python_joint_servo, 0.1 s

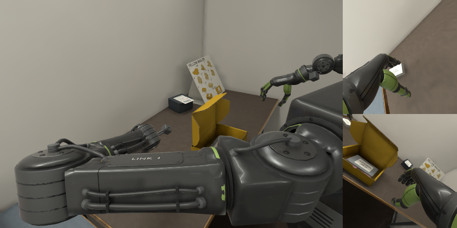R joints 51 94 -52 123 91 -39 0, 424 -325 1015, 18 10 -98, 85 48 20, 55, tips 15 12 124, 21 81 125, 3 82 126, -13 82 121, -27 84 109. L joints 93 64 -115 115 35 -62 88, 499 314 891, 9 6 -99, -96 -27 -10, 91, tips 15 7 125, 21 -97 127, 4 -101 125, -13 -100 122, -27 -99 105. Torso joints 424. Base. Camera -73 454 1396, 78 -43 -46, -50 -86 -4
right.servo_j([0.890, 1.637, -0.907, 2.144, 1.592, -0.683, 0.007])
right.gripper.move(0.055)
right.move_thumb(0.015, 0.012, 0.124)
right.move_index(0.021, 0.081, 0.125)
right.move_middle(0.003, 0.082, 0.126)
right.move_ring(-0.013, 0.082, 0.121)
right.move_little(-0.027, 0.084, 0.109)
left.servo_j([1.616, 1.112, -1.999, 2.014, 0.607, -1.086, 1.535])
left.gripper.move(0.091)
left.move_thumb(0.015, 0.007, 0.125)
left.move_index(0.021, -0.097, 0.127)
left.move_middle(0.004, -0.101, 0.125)
left.move_ring(-0.013, -0.100, 0.122)
left.move_little(-0.027, -0.099, 0.105)
torso.move(0.424)
base.move(0.000, 0.000, 0.000)

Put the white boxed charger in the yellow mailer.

right.servo_j([0.890, 1.637, -0.907, 2.144, 1.591, -0.683, 0.008])
right.move_thumb(0.015, 0.011, 0.124)
left.servo_j([1.628, 1.153, -2.026, 1.869, 0.615, -0.877, 1.379])
left.move_thumb(0.015, 0.008, 0.125)
left.move_index(0.021, -0.101, 0.125)
left.move_ring(-0.013, -0.101, 0.122)
left.move_little(-0.028, -0.100, 0.104)
